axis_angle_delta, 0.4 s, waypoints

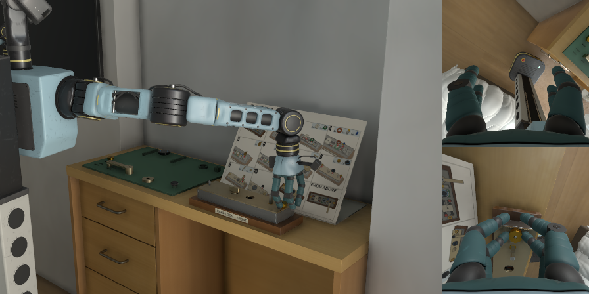R 229 -751 73, 0 -6 -100, -100 8 0, 15, tips 19 -16 131, 19 15 131, -19 17 131, -19 -17 132. L 298 300 257, 0 0 -100, 39 -92 0, 112, tips 19 66 131, 19 -66 131, -19 -66 131, -19 66 131. Base. Camera -1067 -1218 613, 85 44 -27, 46 -89 0

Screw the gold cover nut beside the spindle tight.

right position: 0.0 0.1 0.0; rotation: 0.02 0.02 -1.00 5.1; gripper: 1.5; thumb: 0.0 0.0 0.0; index: 0.0 0.0 0.0; middle: 0.0 -2.8 -1.4; ring: 0.0 2.3 -1.0
left position: 0.0 0.0 0.0; rotation: -0.97 -0.22 0.07 0.1
base: 0.0 0.0 0.0
